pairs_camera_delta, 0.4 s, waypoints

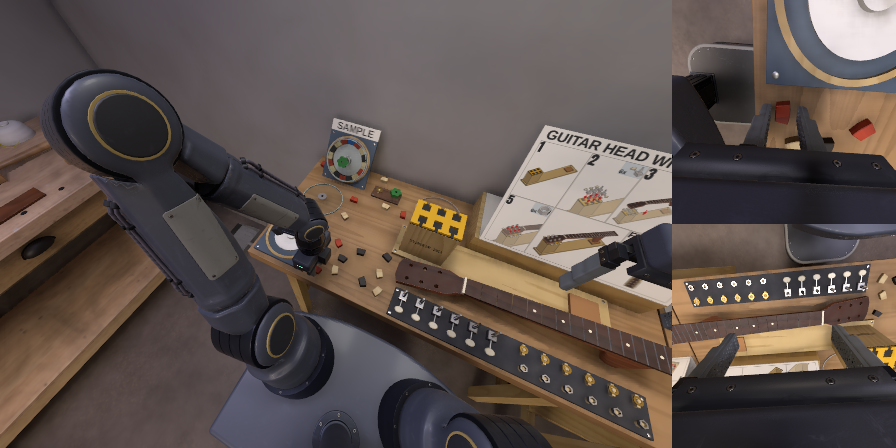R 382 102 326, 0 57 82, -90 -36 25, 110. L -58 119 680, 0 57 82, 45 -73 51, 30. Base. Camera 649, 0 -57 -82

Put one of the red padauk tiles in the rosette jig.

R: position x=+0 y=+0 z=+0 | L: position x=-1 y=+3 z=+3 rotation rx=+0.3 ry=+0.0 rz=+0.0 | base forward=+0 left=+0 turn_left=+0.0
